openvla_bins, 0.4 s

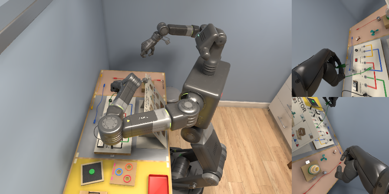R 7 -288 1439, -10 59 80, -88 32 -35, 9, tips 18 29 107, 18 64 108, 7 43 74, -10 41 66, -21 39 60. L -164 -11 1202, -28 71 64, 53 68 -52, 1, tips 18 -34 106, 19 -56 108, 6 -44 65, -10 -42 57, -22 -41 52. Base. Camera 1118, 4 -71 -70

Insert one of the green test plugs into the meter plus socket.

128 128 128 128 128 128 25 128 128 128 128 128 128 128 128 128 128 128 128 128 128 128 89 208 119 111 111 142 0 128 128 128 128 128 128 128 128 128 128 128 128 128 128 128 128 128 128
